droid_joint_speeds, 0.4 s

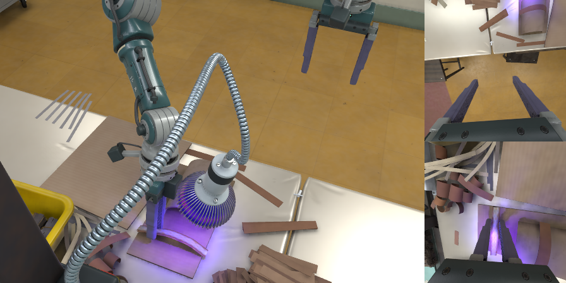R joints 5 38 -22 64 28 -50 -36, 293 -406 28, 20 -21 -96, -66 69 -29, 18. L joints 69 6 -89 105 70 -94 -127, 240 -24 256, 0 0 -100, -71 -71 0, 80. Torso joints 690. Camera 699 -475 710, -62 28 -73, 40 92 1

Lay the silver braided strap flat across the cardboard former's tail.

[0.00, 0.00, 0.00, 0.00, 0.00, 0.00, 0.00, 0.67, 0.00, 0.00, 0.00, 0.00, 0.00, 0.00, 0.00, 0.00, 0.000]
